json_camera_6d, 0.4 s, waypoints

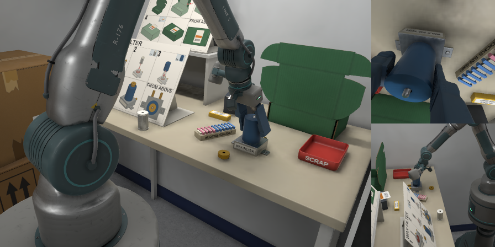R 189 8 899, 23 78 58, -67 -31 68, 62. Camera 432, 3 -91 -41
{"arm": {"position": [0.189, 0.008, 0.899], "rotation": [-0.711, 0.542, -0.448, -0.666, -0.315, 0.676], "gripper": 0.062}}

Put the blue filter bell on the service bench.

{"arm": {"position": [0.189, 0.008, 0.900], "rotation": [-0.712, 0.541, -0.448, -0.665, -0.315, 0.677], "gripper": 0.056}}
